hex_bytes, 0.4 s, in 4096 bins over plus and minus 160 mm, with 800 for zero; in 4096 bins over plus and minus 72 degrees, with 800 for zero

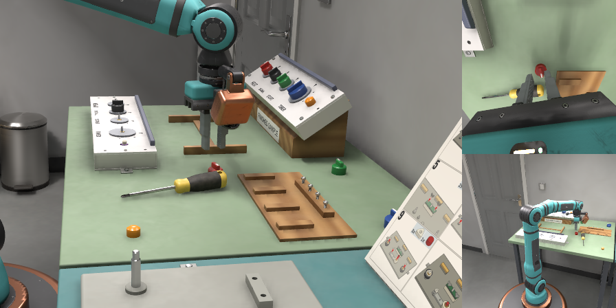R -18 379 1229, 0 100 1, 90 0 43, 23. Base. Camera 448, 1 31 95, 100 -4 0

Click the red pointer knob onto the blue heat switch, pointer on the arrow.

7DC80B8458007FC813CB0800800800
